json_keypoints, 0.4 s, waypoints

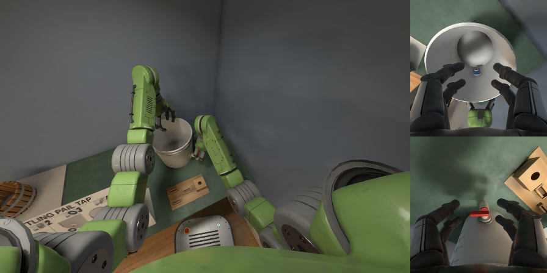R 485 -57 136, 7 5 -100, -82 57 -3, 68, tips 18 -42 147, 18 42 147, -18 41 147, -18 -42 147. L 600 120 278, -5 -7 -100, 80 -60 0, 52, tips 18 34 147, 18 -34 147, -18 -34 147, -18 34 147. Base. Camera 106 -11 820, 57 -9 -82, -15 -99 0
{"right": {"points": [476.6, -62.4, 255.6, 521.0, -81.6, 137.4, 448.8, -31.9, 134.7], "thumb": [18.3, -41.9, 146.8], "index": [18.4, 41.7, 146.5], "middle": [-18.4, 41.4, 146.8], "ring": [-18.4, -42.1, 146.6]}, "left": {"points": [605.7, 128.3, 397.1, 628.5, 98.3, 277.6, 570.8, 141.3, 277.5], "thumb": [18.4, 34.0, 146.7], "index": [18.4, -33.9, 146.7], "middle": [-18.4, -33.7, 146.6], "ring": [-18.4, 33.9, 146.7]}, "base": [0.0, 0.0, 0.000]}

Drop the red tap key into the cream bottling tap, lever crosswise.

{"right": {"points": [461.2, -85.5, 293.0, 505.2, -105.1, 174.7, 432.7, -55.2, 172.2], "thumb": [18.3, -42.2, 146.8], "index": [18.4, 42.1, 146.5], "middle": [-18.4, 41.5, 146.7], "ring": [-18.4, -41.5, 146.5]}, "left": {"points": [604.9, 128.0, 397.1, 627.9, 98.4, 277.5, 569.7, 140.4, 277.5], "index": [18.4, -34.0, 146.6], "middle": [-18.4, -33.5, 146.6], "ring": [-18.4, 33.2, 146.4]}, "base": [-0.1, -0.2, -0.001]}
